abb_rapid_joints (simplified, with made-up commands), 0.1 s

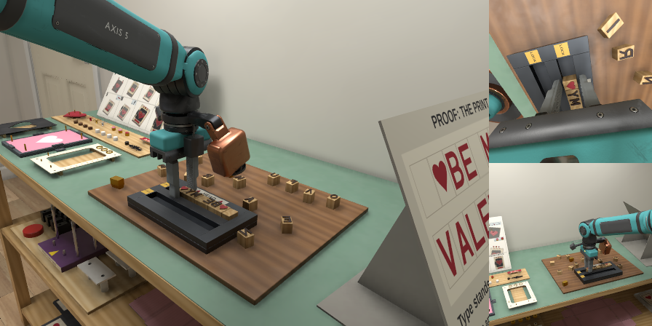R joints 1 9 101 0 69 108, 736 -8 44, 0 0 -100, 95 -32 0, 33. Camera 192 -351 351, 86 34 -37, 38 -92 3
MoveAbsJ [0.7,9.4,100.9,0.0,69.2,108.2], v10, fine, tool0;
g_MoveTo 32.8;

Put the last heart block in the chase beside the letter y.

MoveAbsJ [0.7,9.1,99.6,0.0,70.9,107.7], v60, fine, tool0;
